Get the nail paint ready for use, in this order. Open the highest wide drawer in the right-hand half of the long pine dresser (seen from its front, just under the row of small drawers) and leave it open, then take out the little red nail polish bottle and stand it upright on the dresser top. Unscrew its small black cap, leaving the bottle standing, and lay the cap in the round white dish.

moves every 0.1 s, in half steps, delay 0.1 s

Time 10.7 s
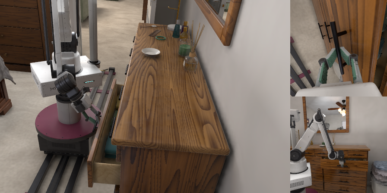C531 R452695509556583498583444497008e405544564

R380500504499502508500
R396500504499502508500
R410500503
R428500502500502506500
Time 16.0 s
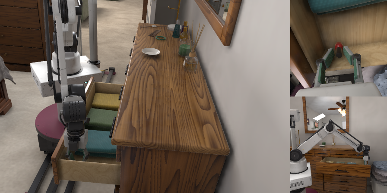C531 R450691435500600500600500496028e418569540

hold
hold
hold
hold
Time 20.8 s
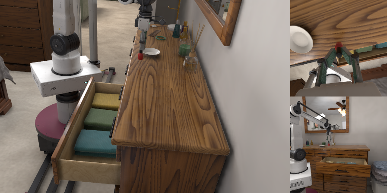C531 R509617570499600500483499401017e397526622

R507532507
R502524502
R502518500
R500512500
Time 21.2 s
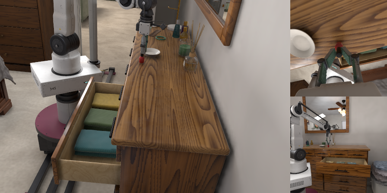C531 R510621571500600500482500402017e398526622

hold
hold
R500502500500500500510
R500502500500500500508
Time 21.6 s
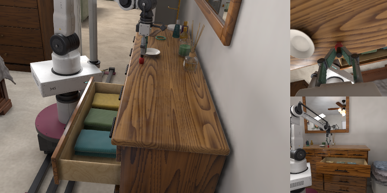C531 R510622571500600500482500402019e398526622

hold
hold
R500496500
R496476500
R494458500
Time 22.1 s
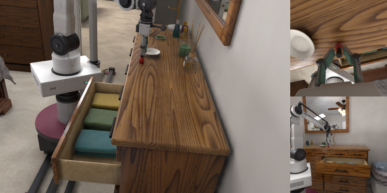C531 R510622571500600500482500402025e398526622

R490460501
R492476501
R494490500
hold
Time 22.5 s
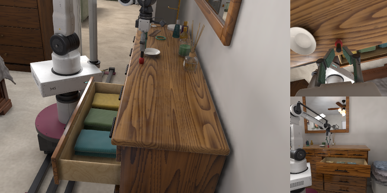C531 R509616572500600500482500402025e396526623

hold
R500500500500500500475
hold
hold
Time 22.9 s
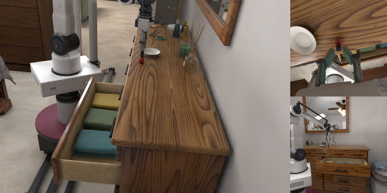C531 R508616572500600500482500402018e395526623

hold
hold
hold
hold
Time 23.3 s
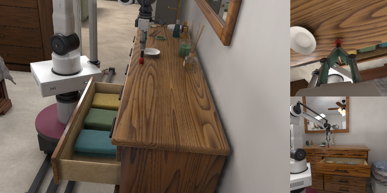C531 R508616572500600500482500402000e395526623

R500508500
R500518500
R500524500
R500526500
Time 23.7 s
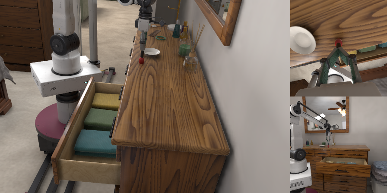C531 R508618572500600500482500402000e396526623

R502524500
R502528500500496500500
R502528500500484500500
R502528500500464500500
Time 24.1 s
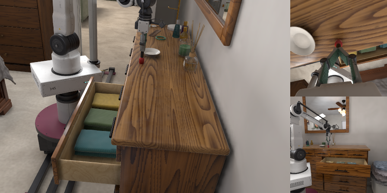C531 R508619572500600500483500401000e396526623

R502528500500426500500
R502528500500392500500
R502528500500368500500
R502526500500364500500
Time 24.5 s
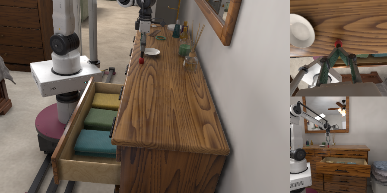C531 R508618572500600500525500403000e396526623

R500512500500400500500
R498498500500444500500
R498494500
R498492500500492500519
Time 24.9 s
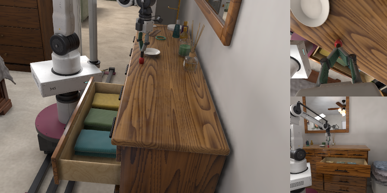C531 R508618572500600500570500429000e396526623

R500492500
hold
hold
hold
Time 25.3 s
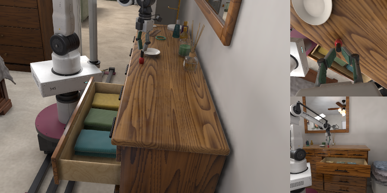C531 R508617572500600500572500430025e395526623

hold
R500502500
R500512500
R500524500
R500526500
R500522500
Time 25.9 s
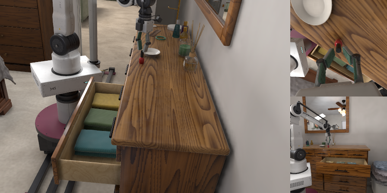C531 R508619572500600500572500430025e396526623

R500514500
hold
hold
R500500500500500500475
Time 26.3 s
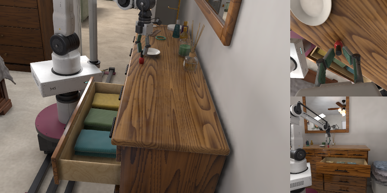C531 R508622572500600500572500430025e397526622

hold
hold
hold
hold
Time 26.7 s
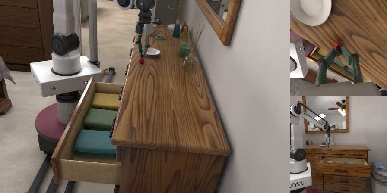C531 R508622572500600500572500430017e397526622

hold
R500500500500498500500
R500502500500484500500
R500504500500464500500
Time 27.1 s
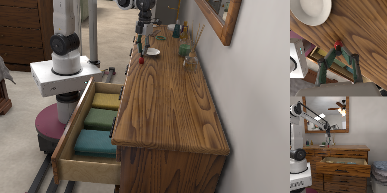C531 R508622572500600500572500431017e397526622

R500504500500426500500
R500504500500394500500
R500504500500370500500
R500504500500358502500
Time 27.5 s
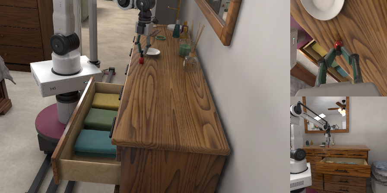C531 R508622572501600500594499467017e397526622

R500504500500354502500
R500504500500354502500
R500504500500354500500
R498504500500354500500
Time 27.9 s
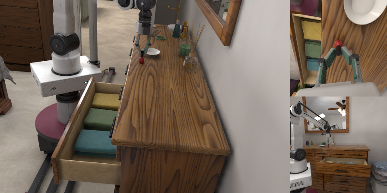C531 R508622572500600500588500547017e397526622

R498504500500354500500
R500506500500354500500
R500506500498354500500
R500506500498354502500
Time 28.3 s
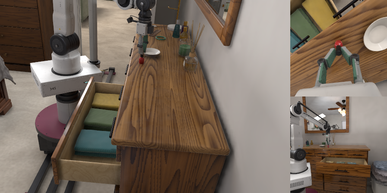C531 R508621572501600500525499597017e397526622

R500506500498354500500
R500506500500354500500
R498506498500354500500
R500506498500354500500
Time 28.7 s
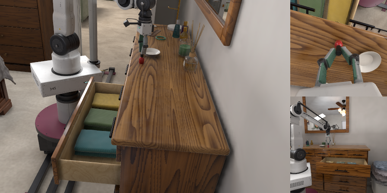C531 R508621572500600500446500584017e397526622

R500506500498354500500
R500508500498354500500
R500508500498354500500
R500508498500354500500
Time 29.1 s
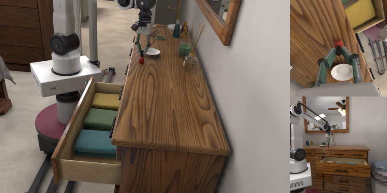C531 R508621572500600500401500516017e397526622

R500508498500354500500
R500506498500360500500
R500498500500400500500
R500486500500444500500
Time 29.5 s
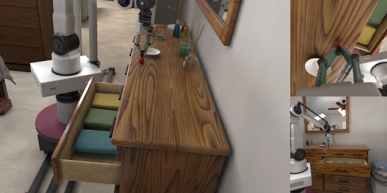C531 R508621572500600500420500440017e397526622

R500472500
R500460500
R500468500
hold
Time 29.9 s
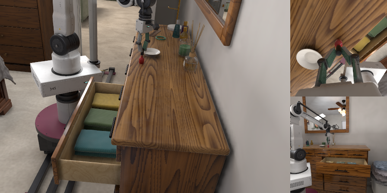C531 R508617572500600500430500428017e395526623

hold
hold
hold
R510498529
R523496558
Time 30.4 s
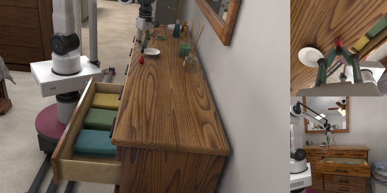C531 R508615572500600500430500428017e395526623

R535502589
R542510605
R545518615
R545524615
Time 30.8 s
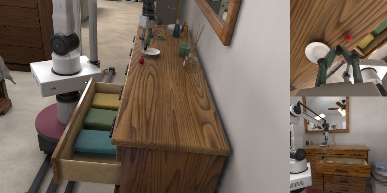C531 R514616586500600500430499428017e396526623

R538534601
R533542582
R520534553
R510520527
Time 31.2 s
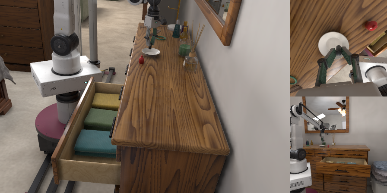C531 R521621602500600500430500428017e400526623

hold
hold
hold
hold
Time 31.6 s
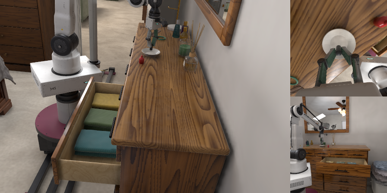C531 R521623604500600500430500428017e401526623

R500518500
R500534500
R500540500
R500530500
R500518500
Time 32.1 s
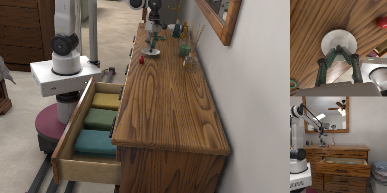C531 R521628604500600500430500428017e403526623

hold
hold
hold
R500504500500500500510
hold
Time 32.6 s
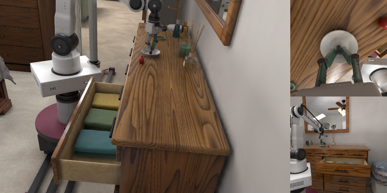C531 R521629604500600500430500428017e403526623

hold
hold
R500484500
R500456500
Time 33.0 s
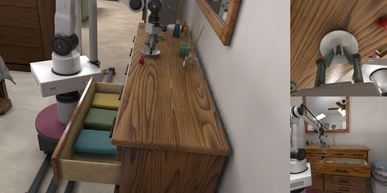C531 R522629604500600500430500428027e403526623

R498422500500500500540
R494396500500500500540
R474390500500500500540
R440396501500500500540
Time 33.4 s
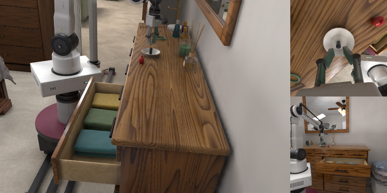C531 R520614604500600500430500428027e397526624

R410406503500500500540
R390416505500500500540
R404436504500500500537
R438462503
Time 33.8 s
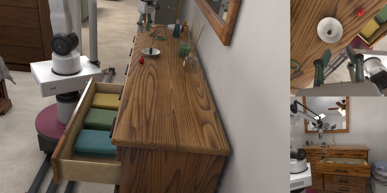C531 R505600605500600500430500428059e379527627

R472484500
R492496501
hold
hold
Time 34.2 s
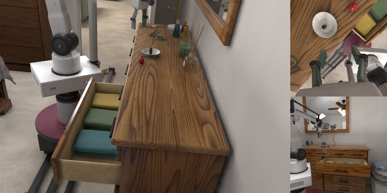C531 R501598605500600500430500428070e376527627

hold
hold
hold
hold
